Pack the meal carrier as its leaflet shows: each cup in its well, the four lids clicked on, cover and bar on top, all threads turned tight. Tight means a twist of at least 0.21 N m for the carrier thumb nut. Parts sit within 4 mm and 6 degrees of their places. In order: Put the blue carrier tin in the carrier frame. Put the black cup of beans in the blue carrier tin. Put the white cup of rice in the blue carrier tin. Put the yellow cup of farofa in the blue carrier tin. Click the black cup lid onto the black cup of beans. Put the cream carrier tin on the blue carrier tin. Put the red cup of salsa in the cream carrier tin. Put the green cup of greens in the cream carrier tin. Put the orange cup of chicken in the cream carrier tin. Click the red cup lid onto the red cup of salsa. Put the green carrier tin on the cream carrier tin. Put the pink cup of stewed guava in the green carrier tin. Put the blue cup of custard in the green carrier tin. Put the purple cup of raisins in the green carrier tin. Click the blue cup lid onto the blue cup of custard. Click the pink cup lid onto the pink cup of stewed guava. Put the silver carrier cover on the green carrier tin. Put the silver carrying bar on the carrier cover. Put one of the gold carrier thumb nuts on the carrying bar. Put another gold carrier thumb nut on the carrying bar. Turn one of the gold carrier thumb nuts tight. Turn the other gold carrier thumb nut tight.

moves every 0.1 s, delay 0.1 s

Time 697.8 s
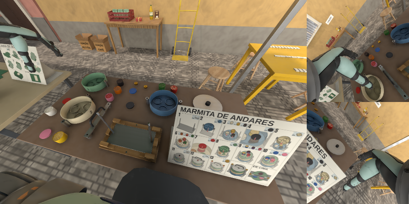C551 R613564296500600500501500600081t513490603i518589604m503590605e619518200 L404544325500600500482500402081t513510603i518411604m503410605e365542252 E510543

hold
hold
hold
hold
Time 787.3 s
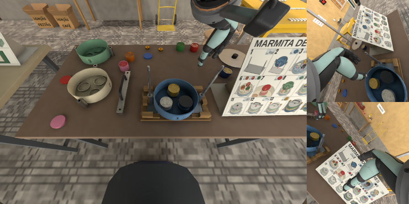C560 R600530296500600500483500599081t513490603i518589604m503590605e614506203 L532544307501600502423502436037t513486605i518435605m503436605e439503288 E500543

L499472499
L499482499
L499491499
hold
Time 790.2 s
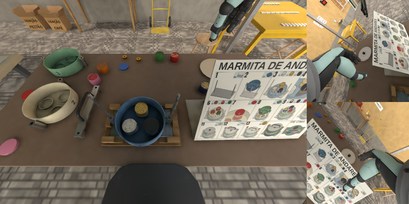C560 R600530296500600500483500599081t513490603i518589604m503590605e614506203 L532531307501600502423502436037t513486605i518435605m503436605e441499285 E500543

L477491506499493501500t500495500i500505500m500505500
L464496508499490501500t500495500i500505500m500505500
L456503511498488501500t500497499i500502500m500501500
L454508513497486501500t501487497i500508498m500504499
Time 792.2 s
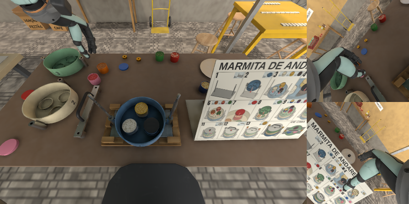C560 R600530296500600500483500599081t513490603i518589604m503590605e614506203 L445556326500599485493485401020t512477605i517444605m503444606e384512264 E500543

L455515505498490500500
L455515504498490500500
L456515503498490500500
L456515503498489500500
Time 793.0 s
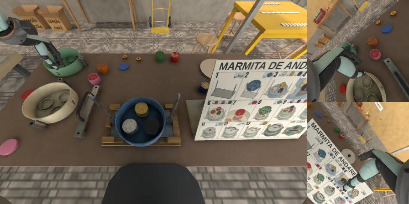C560 R600530296500600500483500599081t513490603i518589604m503590605e614506203 L406570330507598479524478405020t512477605i517444605m503444606e373522251 E500543

L456517501498488500500
L456518500498487500500
L456520499498486500500
L458521498497486500500
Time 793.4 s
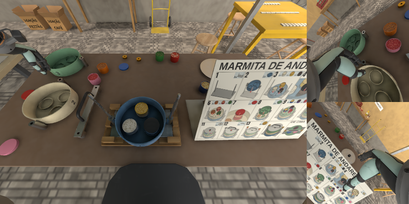C560 R600530296500600500483500599081t513490603i518589604m503590605e614506203 L387579331512597477541474412020t512477605i517444605m503444606e371525248 E500543

L463523498498489500500e501502505
L470525499499492500500
L481520499500494500500
L491514499500496500500
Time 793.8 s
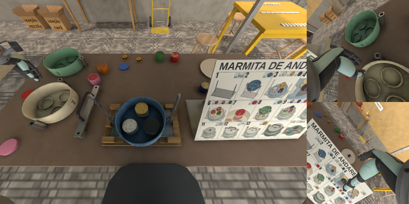C560 R600530296500600500483500599081t513490603i518589604m503590605e614506203 L370590331517596476555471422020t512477605i517444605m503444606e371527249 E500543

L497506499
hold
hold
hold
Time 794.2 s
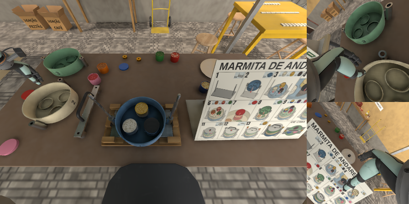C560 R600530296500600500483500599081t513490603i518589604m503590605e614506203 L368594331518596477557471424020t512477605i517444605m503444606e371528250 E500543

hold
L501499499
L502498499
hold
hold
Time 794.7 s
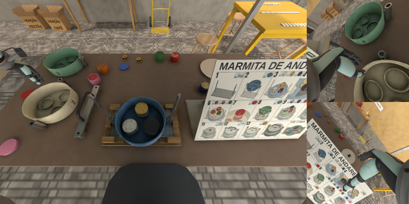C560 R600530296500600500483500599081t513490603i518589604m503590605e614506203 L368594331518596477557471424020t512477605i517444605m503444606e371528250 E500543

hold
L500504499t501497500i500501500m500501500
L501510499t501493498i500504499m500503499
L501517499t500498500i500501500m500501500
L500522499t500501500m500501500
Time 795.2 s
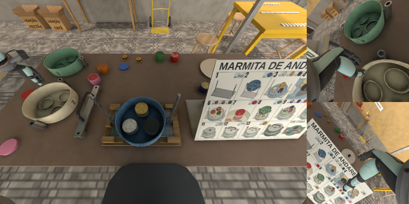C560 R600530296500600500483500599081t513490603i518589604m503590605e614506203 L368596331518596477557471424017t513475604i517445605m503445605e371528250 E500543

L500524498
L500522498
L500516499
L500509499
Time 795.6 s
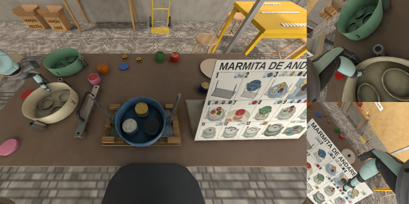C560 R600530296500600500483500599081t513490603i518589604m503590605e614506203 L368607330518596476557470424017t513475604i518446605m503446605e371531253 E500543

L501503499
hold
hold
hold
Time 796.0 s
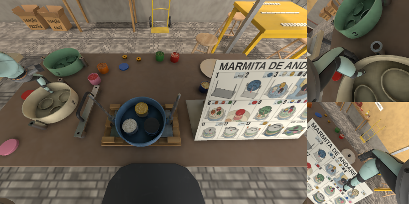C560 R600530296500600500483500599081t513490603i518589604m503590605e614506203 L368610330518596477557471424017t513475604i518446605m503446605e371532254 E500543

Lt500496500i500505500m500505500
hold
Lt500496500i500505500m500505500
Lt500496500i500505500m500506500
Lt500496500i500505500m500505500
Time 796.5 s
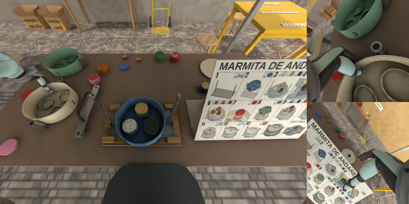C560 R600530296500600500483500599081t513490603i518589604m503590605e614506203 L368610331518596477557471423008t513472604i518451605m503451605e371532254 E500543

Lt500496500i500505500m500506500
L500499499t500496500i500506500
Lt500496499i500504499m500502499
Lt501485494i499509495m500505496
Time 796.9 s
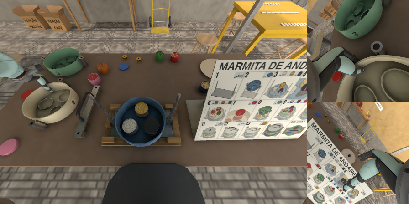C560 R600530296500600500483500599081t513490603i518589604m503590605e614506203 L368610331518596477557471423001t513469605i518456606m503455606e371532254 E500543

Lt503475487i499515491m501509494
Lt504473485i499517490m501510494
Lt504474486i499517492
Li500516492
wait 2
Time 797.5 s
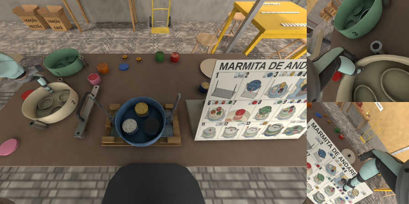C560 R600530296500600500483500599081t513490603i518589604m503590605e614506203 L368610330518596477557471423000t513467604i518457605m504456605e371532253 E500543

L501494499
L501489499
L501480500500502500500
L503472501499504500500
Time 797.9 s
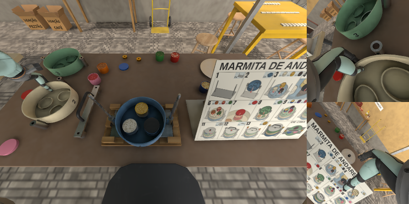C560 R600529296500600500483501599081t513490603i518589604m503590605e615506203 L369607330517596477557471423000t513467604i518457605m504456605e371531253 E500543

L506465502499507500500
L509460504499510499500
L513459505499511499500
L516459506499512500500
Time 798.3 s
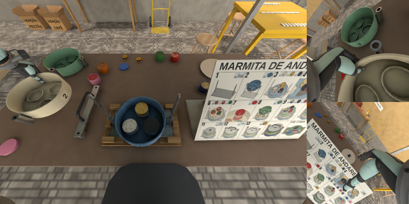C560 R600529296500600500483500599081t513490603i518589604m503590605e614506203 L371592332514596475547471417000t514467604i517457605m504456605e371528250 E500543

L520460507499514500500
L524461508499514499500
L528463509499514499500e509490514
L533465510499513500500e511489517
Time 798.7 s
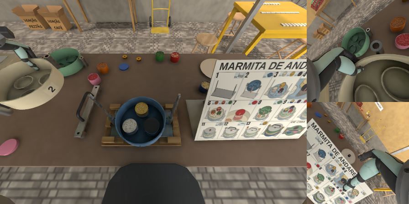C560 R600530296500600500483500599081t513490603i518589604m503590605e614506203 L380576336509596473529471409000t514467604i518457605m504456605e372525252 E500543

L536469511499513500500e513489520
L539473511499513499500
L542478512499512499500
L544482512500511500500
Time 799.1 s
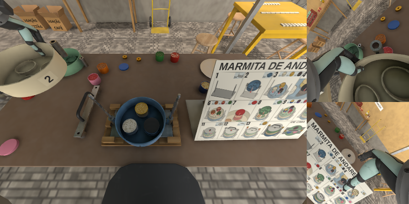C560 R600530296500600500483500599081t513490603i518589604m503590605e614506203 L396564341503596471510471405000t514467604i517457605m504456605e377521259 E500543

L545484510500511500500
L546485508499511499500
L546486504499511500500
L547486501499512500500e520491518
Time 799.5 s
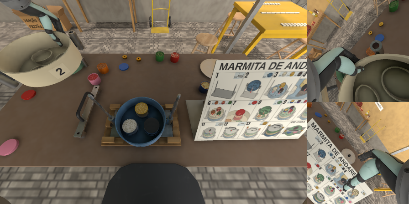C560 R600530296500600500483500599081t513490603i518589604m503590605e614506203 L416558346498596471494471404000t514467604i518457605m504456605e384518268 E500543

L547486496499512499500e519490515
L547486492500512499500e518491513
L546487488500512500500
L546487484499512500500
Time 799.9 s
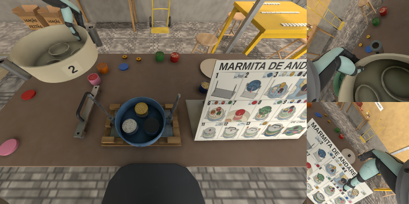C560 R600530296500600500483501599081t513490603i518589604m503590605e614506203 L437552344493596472476472407000t514467604i518457605m504456605e391513273 E500543

L544487481499513500500
L542488478499513500500
L541487475499512499500
L540488472499511499500t502474486m500509495
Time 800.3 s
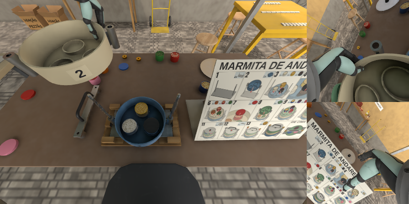C560 R600529296500600500483500599081t513490603i518589604m503590605e614506203 L457548335487596475459471413000t514467604i518457605m504456605e397510276 E500543

L538489471499511500500
L537489470499512500500
L538490468499513500500
L538492468499514500500e519490505
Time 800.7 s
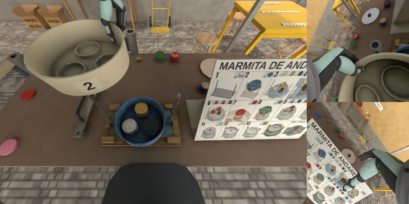C560 R600529296500600500483500599081t513490603i518589604m503590605e614506203 L474544323483596477444472422000t513467604i517457605m502456605e403505278 E500543

L537495468499515500500e521491506
L535498469499514500500e520494507
L529503474499511500500
L521507480499508500500
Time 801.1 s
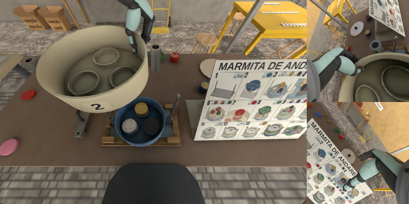C560 R600530296500600500483500599081t513490603i518589604m503590605e614506203 L490543310478596482429472436000t513467604i517457605m502456605e411502280 E500543

L512508487499505500500
L505507493499503500500
hold
hold
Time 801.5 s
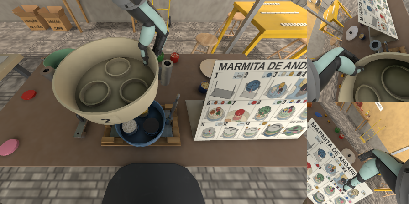C560 R600530296500600500483500599081t513490603i518589604m503590605e614506203 L495547305477596483424471441000t513467604i517457605m502456605e415502282 E500543

hold
hold
L499499499499500501500
L497499499
hold
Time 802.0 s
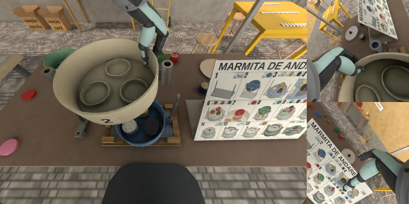C560 R600530296500600500483500599081t513490603i518589604m503590605e614506203 L495547305477596482424471441000t513467604i517457605m502456605e415503282 E500543

hold
hold
L501498498
L504499497499501501500
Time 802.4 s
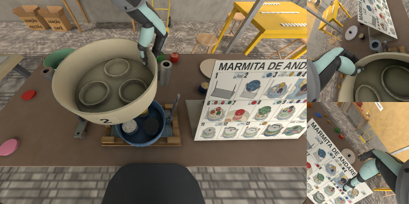C560 R600530296500600500483500599081t513490603i518589604m503590605e614506203 L495548305477596482424471441000t513467604i517457605m502456605e415503282 E500543

L508500495498502501500
L512501494498502501500
L515502493498503501500
L517502492497503501500t501474486m502509496
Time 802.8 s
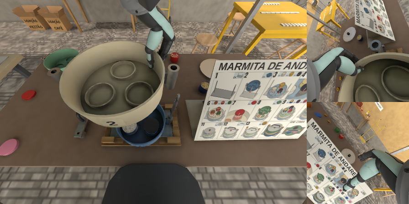C560 R600530296500600500483500599081t513490603i518589604m503590605e614506203 L499549304476595481423469444000t513467604i517457605m502456605e418502284 E500543

L514503493498503501500
L509504495499502500500
L504504496499501500500
L500503498
